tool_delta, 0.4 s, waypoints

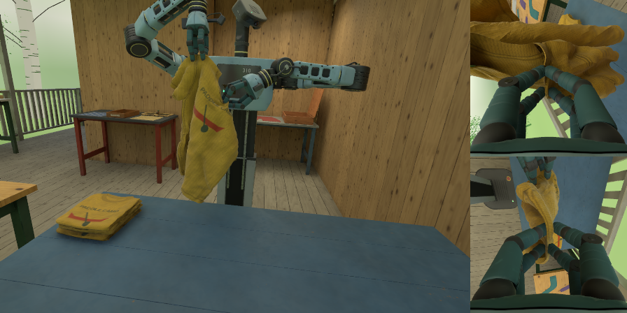R -126 -67 893, 5 98 -18, -13 -17 -98, 0, tips 18 -3 131, 19 11 131, -19 4 132, -19 -11 131. L -23 71 880, -82 55 -16, 50 83 26, 0, tips 19 1 130, 19 -9 132, -19 -10 133, -19 6 132. Base. Camera 533, 2 29 96, 100 -6 0

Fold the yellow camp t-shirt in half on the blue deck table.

R499500498500501500500t500530477i500455462m500458459r500545462 L506495517499500499500t500493493i500522483m500523482r500481484 B500500500
